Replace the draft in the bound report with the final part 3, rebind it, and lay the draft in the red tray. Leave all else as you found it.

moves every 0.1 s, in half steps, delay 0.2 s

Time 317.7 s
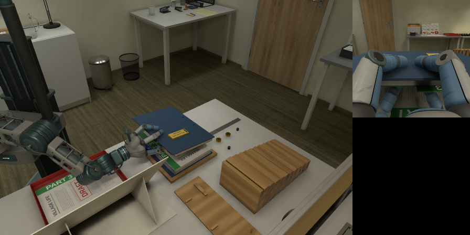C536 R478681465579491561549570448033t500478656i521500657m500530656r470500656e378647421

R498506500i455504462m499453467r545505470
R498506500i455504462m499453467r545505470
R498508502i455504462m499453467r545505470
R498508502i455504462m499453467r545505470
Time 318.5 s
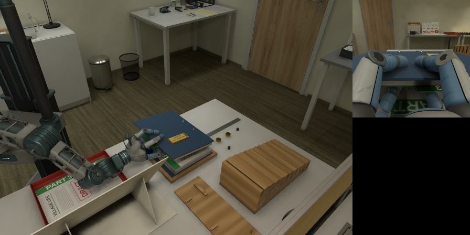C536 R478686465579491561549570448033t500478656i521500657m500530656r470500656e379652422

Ri455504462m499453467r545505470e494502499
Ri455504462m499453467r545505470e494502499
Ri455504462m499453467r545505470e494502501
Ri455504462m499453467r545505470e494504501
Ri455504462m499453467r545505470e494504501
Ri455504462m499453467r545505470e494504501
R498496500502500498500i455504462m499453467r545505470
R498498500500500500500i455504462m499453467r545505470
R498500500497500505500i455504462m499453467r545505470
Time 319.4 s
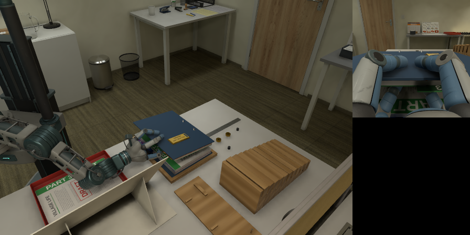C536 R479687465579491561549570448033t500478656i521500657m500530656r470500656e379653422

R498502500492500510500i455504462m499453467r545505470e490464502
R498504500488500512500i455504462m499453467r545505470
R498504498489500514500i455504462m499453467r546505469
R498508498489500514500i455505463m499453467r546505469
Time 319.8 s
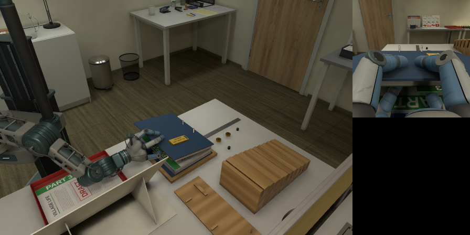C536 R479688466579499561544571445032t500478656i521500657m500530656r470500656e378648422

R496504499490500512500i456505463m499453467r546505469
Ri456505463m499453466r546505468
R498500498i457505464m499452465r547505468
R498500498498500502500t500524486i457505465m499453466r547505468
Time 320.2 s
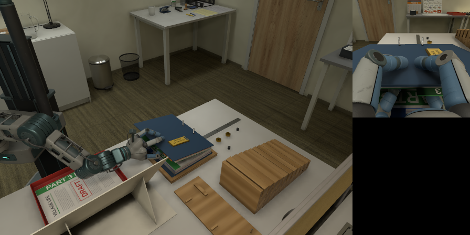C536 R479690466578512561537570439032t500480655i520500656m500530656r470500657e378640423

Ri457505465m499453466r547505467
Ri457505465m499453466r547505467
R498502498495500507500t500517491i467503478m499464479r536503480
R497502496494498509500t500505498i490501495m500488496r511501496
